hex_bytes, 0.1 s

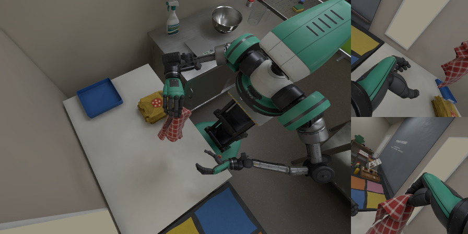R 40 585 292, 5 75 -66, 5 -67 -74, 0, tips 14 36 125, 18 48 125, 4 47 125, -12 47 122, -27 56 108. L 186 893 191, -81 21 55, 57 2 82, 73, tips 15 -3 124, 21 -91 125, 4 -91 125, -12 -91 121, -28 -92 108. Base. Camera 1916, 5 90 43, 100 -5 0

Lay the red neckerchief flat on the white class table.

80E81780F7FB81B7E3FFF8008008008008008008008008008008008008008008007FE7F07E982982A7F13DC800800800800800800800800800800800800800800800800800800
